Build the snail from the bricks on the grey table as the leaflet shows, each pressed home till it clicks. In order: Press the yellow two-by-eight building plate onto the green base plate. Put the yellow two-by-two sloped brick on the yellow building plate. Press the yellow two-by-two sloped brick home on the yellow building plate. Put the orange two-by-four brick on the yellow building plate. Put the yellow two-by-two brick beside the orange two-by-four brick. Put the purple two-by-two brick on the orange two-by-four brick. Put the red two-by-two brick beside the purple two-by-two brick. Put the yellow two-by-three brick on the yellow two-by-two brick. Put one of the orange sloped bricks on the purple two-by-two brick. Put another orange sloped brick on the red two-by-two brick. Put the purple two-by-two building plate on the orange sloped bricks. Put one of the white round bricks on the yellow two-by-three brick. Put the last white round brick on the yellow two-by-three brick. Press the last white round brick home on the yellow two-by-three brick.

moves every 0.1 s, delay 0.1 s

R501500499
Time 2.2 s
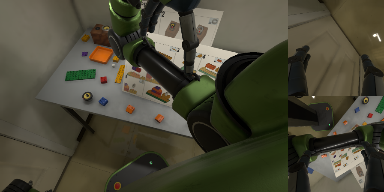C560 R513553311500600500447500585126t500425646i512574647m488574647e488578348 L378696230453588510544533417126t500575645i512426647m488426647e474654203 E468559

R501498499 L500498500
R501495499e500496500 L501495499e500496500
R501490499e500491500 L501489499e500490500
R501484499e500485500 L501484499e500483500
R501478499e500479500 L500478500e500478500
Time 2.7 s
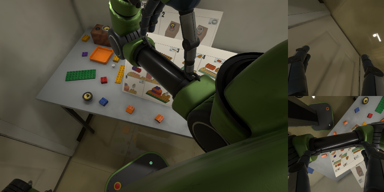C560 R513553311500600500447500585126t500425646i512574647m488574647e488578348 L378696230453588510544533417126t500575645i512426647m488426647e474654203 E468559

R500473499e500474500 L500473500e499474500
R500468499e500468500 L500467500e499472500
R500466499e500467500 L500465499e499471500
R501466499e500467501 L501466499e499471500
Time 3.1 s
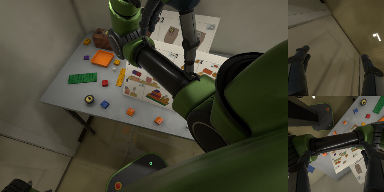C560 R513552311500600500447500585126t500425646i512574647m488574647e488576348 L378695230453588510544533417126t500575645i512426647m488426647e473653203 E468559

R501468499e500469500 L501469499e499472500
R501470499e500471500 L501471500e499473500
R501472499e500473500 L500473500e499473500
R501472499e500473500 L500472500e499473500
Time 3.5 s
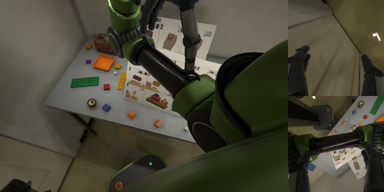C560 R513551311500600500447500585126t500425646i512574647m488574647e488576348 L378694230453588510544533417126t500575645i512426647m488426647e473654203 E468559

R501473499e500474500 L500472499e500472500
R501472499e500473500 L500471499e500472500
R501472499e500473500 L500472499e500472500
R501473499e500474500 L501473500e500472500
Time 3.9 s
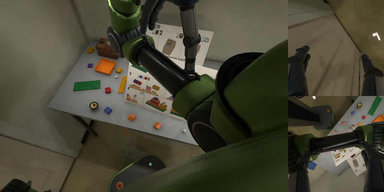C560 R513551311500600500447500585126t500425646i512574647m488574647e488577348 L378694230453588510544533417126t500575645i512426647m488426647e473654203 E468559

R501472499e500473500 L501472500e500472500
R501471499e500472500 L501471500e500472500
R501472499e500473500 L500472499e500472500
R501472499e500473500 L500472499e500472500
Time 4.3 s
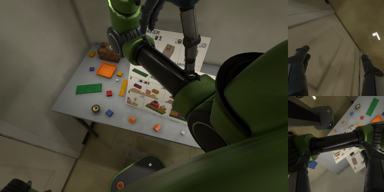C560 R513551311500600500447500585126t500425646i512574647m488574647e488577348 L378694230453588510544533417126t500575645i512426647m488426647e473654203 E468559

R501472499e500473500 L500472499e500472500
R501472499e500473500 L501471499e500472500
R501471499e500472500 L501471499e499472500
R501472499e500473500 L501472499e500472500
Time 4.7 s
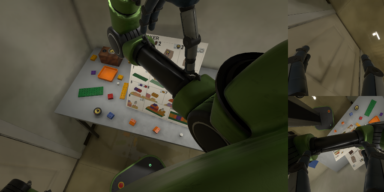C560 R513551311500600500447500585126t500425646i512574647m488574647e488576348 L378694230453588510544533417126t500575645i512426647m488426647e473653203 E468559

R501472499e500473500 L500472500e499472500
R501471499e500472500 L500471500e499472500
R501472499e500473500 L500471500e499472500
R501473499e500474500 L501473499e500472500
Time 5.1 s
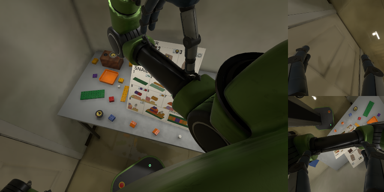C560 R513551311500600500447500585126t500425646i512574647m488574647e488576348 L378695230453588510544533417126t500575645i512426647m488426647e473653203 E468559

R501477499e500478499 L501477499e501472500
R501482499e500483499 L501482499e501476500
R501488499 L501488499e500483500
hold
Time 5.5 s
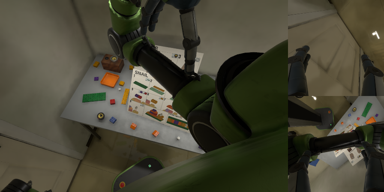C560 R513553311500600500447500585126t500425646i512574647m488574647e488578348 L378696230453588510544533417126t500575645i512426647m488426647e474654203 E468559

hold
hold
hold
B500500498
B499499492
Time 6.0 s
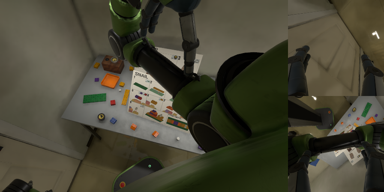C560 R513553311500600500447500585126t500425646i512574647m488574647e488579348 L378696230453588510544533417126t500575645i512426647m488426647e474654202 E468559

B498498481
R502499499 B496497470
L501498500 B495497459
B493496449
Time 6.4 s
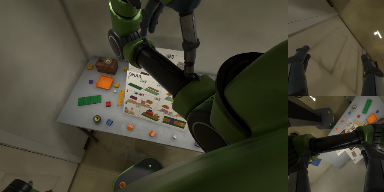C560 R513553311500600500447500585126t500425646i512574647m488574647e486578348 L378696230453588510544533417126t500575645i512426647m488426647e474654202 E468559

B492495440
B492494433
B491493427
B490493422
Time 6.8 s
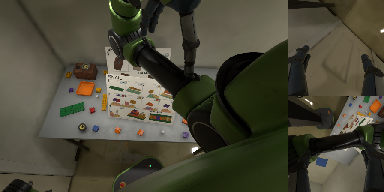C560 R513553311500600500447500585126t500425646i512574647m488574647e484578348 L378696230453588510544533417126t500575645i512426647m488426647e474654202 E468559

B490493419
B490493418
B490493419
B490494422
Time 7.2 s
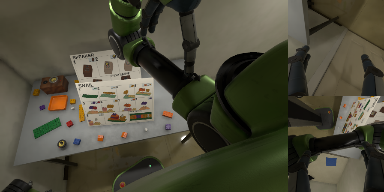C560 R513553311500600500447500585126t500425646i512574647m488574647e488578348 L378696230453588510544533417126t500575645i512426647m488426647e473654202 E468559

B491494426
B491494431
B492494438
B493495447
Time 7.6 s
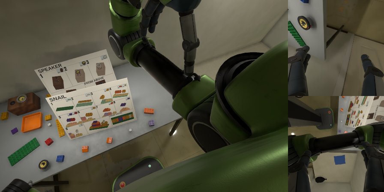C560 R513553311500600500447500585126t500425646i512574647m488574647e485579348 L378696230453588510544533417126t500575645i512426647m488426647e473654202 E468559

B495496456
L500500499 B496497467
B497498478
B499499490
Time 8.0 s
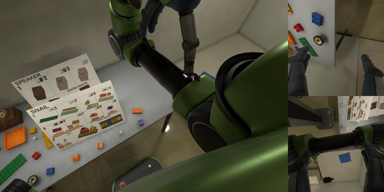C560 R513553311500600500447500585126t500425646i512574647m488574647e488579348 L378696230453588510544533417126t500575645i512426647m488426647e473654202 E468559

hold
hold
hold
hold
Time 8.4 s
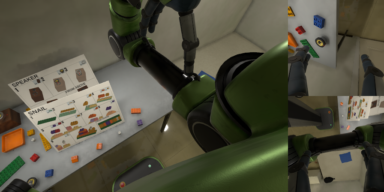C560 R513553311500600500447500585126t500425646i512574647m488574647e488579348 L378696230453588510544533417126t500575645i512426647m488426647e474654203 E468559

hold
E505500
E526500
E557500
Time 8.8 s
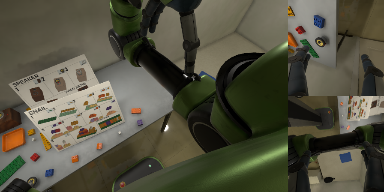C560 R517553311500600500452500588126t500425646i512574647m488574647e494578349 L378696236454588513540533415126t500575645i512426647m488426647e472654204 E471559

E591500
E616499
E625499
E615499
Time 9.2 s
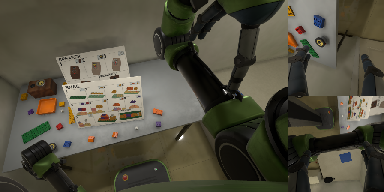C559 R546553298500600500489500599126t500425646i512574647m488574647e539579343 L389696284462588529504533406126t500575645i512426647m488426647e463654218 E494559

E589500
hold
hold
hold
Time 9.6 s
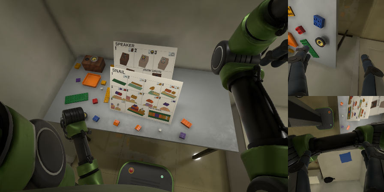C559 R563553282500600500519500598126t500425646i512574647m488574647e570579326 L409696315473588539476533409126t500575645i512426647m488426647e460654230 E511559

hold
hold
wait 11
R502505501495504505500t500506500i500494500m500494500 L501500503502499499500t500494500i500506500m500506500
R504510504490507510500t500512500i500488500m500488500 L503500508504497497500t500488500i500512500m500512500
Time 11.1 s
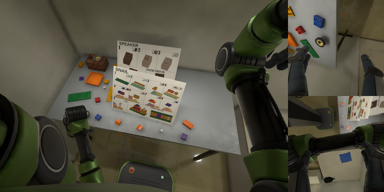C559 R564553282499600499521501598126t500426646i512572647m488572647e572579326 L410696316473588540475534409126t500574646i512427647m488427647e460654230 E512559

R508516507483512517500i500489500m500489500 L505500514507495496500t500488500i500512500m500512500
R510519510478514522500t500511499i500490499m500490499 L508499518509493494500t500489500i500511500m500511500
R511521512473517528500t500511500i500489500m500489500 L509499520510491493500t500489500i500511500m500511500
R511521513471518531500t500511500i500489500m500489500 L510499521511490492500t500489500i500511500m500511500
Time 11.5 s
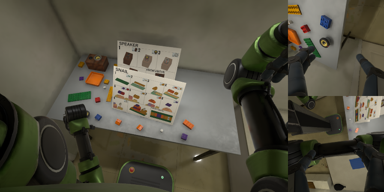C559 R566560285472593475532533589096t500443646i512556647m488556647e586596318 L412696322475585546485544411096t500557646i512444647m488444647e459655232 E512559

R511520515470518533500t500512500i500488500m500488500 L510500521510489491500t500489500i500511500m500511500
R510519516471518534500t500511500i500489500m500489500 L510499521510489490500t500489499i500511498m500511498
R510519518471518536500t500511500i500489500m500489500 L509499521509488490500t500489495i500511494m500511494
R510519520472519536500t500511500i500489500m500489500 L509499521509488489500t500489490i500512489m500512489
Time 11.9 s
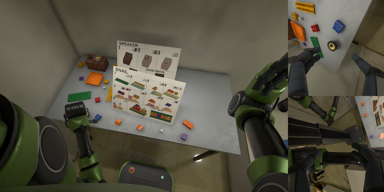C559 R568565290435563458527571564069t500456646i512543647m488543647e594620300 L415696330478582552501554416067t500543643i512459643m488459643e458656235 E512559

R511519522473519537500t500509499i500493499m500493499 L509500521508488489500t500487485i500513486m500513486
R512519523473519537500t500502500i500498500m500498500 L509500521507488489500t500492492i500505495m500505495
R513520525474520537500t500507499i500495499m500495499 L508500521506487489500t500493498i500504499m500504499
R513521526475520537500t500517496i500486498m500486498 L508500521505487489500t500499497i500501497m500501497
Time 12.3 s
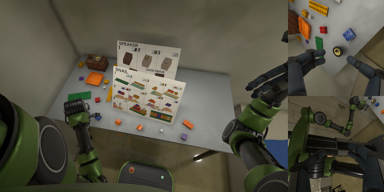C559 R571570297411523461507592539058t500462645i512538646m488538646e590639281 L418696336479581555517559421049t500533633i512467635m488467635e456657240 E512559

R513522527475521537500t500505500i500496500m500496500 L507501522505487488500t500495498i500504498m500504498
R514523529475522537500t500495501i500502501m500502501 L507501522504487488500t500486493i500510496m500510496
R515524531475523536500 L506502522503487489500t500500498i500500498m500500498
R516525533475524535500 L505502522502487489500i500499498m500499498
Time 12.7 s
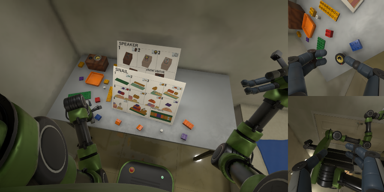C559 R575575307404476483474595514052t500465645i512534647m488534647e579652261 L420697343481581556536559428033t500524629i512474631m488474631e454658245 E512559

R517528534474525534500i500502500m500502500 L504502522502487489500i500496499m500496499
R518530536473526532500 L503503523501487489500
R519532538472527530500 L503504523500487489500
R521535540470528528500 L502504523499487490500
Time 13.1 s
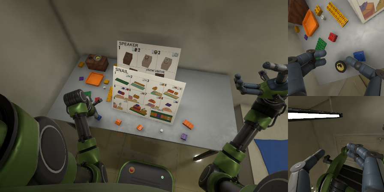C559 R583585322423442526439579499056t500463645i512536647m488536647e566657244 L422698352483583554555553436044t500531629i512470631m488470631e451658253 E512559

R522538542468529525500 L502504523498487490500
R524540543467529522500 L501504524497487490500
R524542542465530518500 L501504524496487490500
R525544541463529515500 L501505525495487490500
